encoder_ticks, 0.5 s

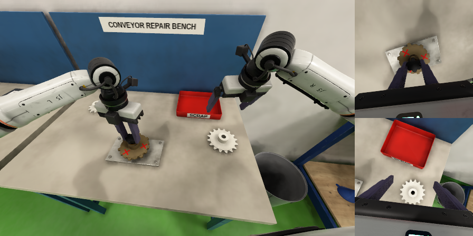R joints 70 53 -55 115 -113 99 55, 509 -260 165, 40 -1 -92, -4 -100 0, 128. L joints 80 30 -77 97 -97 100 42, 467 118 96, 0 0 -100, -40 -92 0, 40. Torso joints 386. Base. Head -9 45. Camera 151 -12 497, 70 -10 -71, -15 -99 0
2842,2656,1424,3358,757,3174,2669,128,2962,2387,1176,3149,939,3181,2523,40,386,0,0,2048,1951,2560

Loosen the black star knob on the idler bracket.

2843,2656,1424,3359,757,3174,2669,128,2936,2388,1211,3157,918,3197,3239,30,385,0,0,2048,1951,2560
